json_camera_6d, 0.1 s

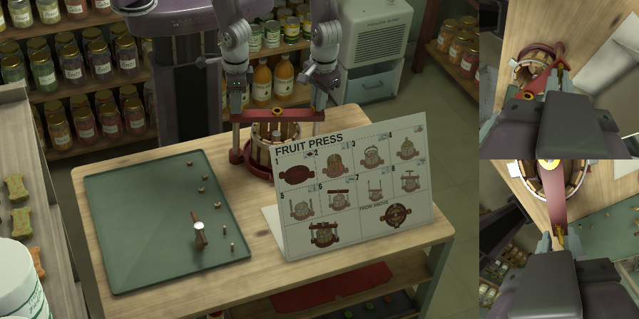R -12 -149 1715, 0 72 70, 8 70 -71, 34. L 212 -150 1719, -1 72 69, 63 54 -56, 9. Base. Camera 2173, 1 -72 -69
{"right": {"position": [-0.012, -0.149, 1.715], "rotation": [0.997, -0.054, 0.061, 0.082, 0.695, -0.714], "gripper": 0.034}, "left": {"position": [0.212, -0.150, 1.719], "rotation": [0.776, -0.432, 0.460, 0.631, 0.539, -0.558], "gripper": 0.009}, "base": [0.000, 0.000, 0.000]}

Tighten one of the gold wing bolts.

{"right": {"position": [-0.011, -0.149, 1.716], "rotation": [0.997, -0.048, 0.055, 0.073, 0.696, -0.714], "gripper": 0.000}, "left": {"position": [0.213, -0.149, 1.718], "rotation": [0.776, -0.435, 0.457, 0.631, 0.535, -0.562], "gripper": 0.000}, "base": [0.000, 0.000, 0.000]}
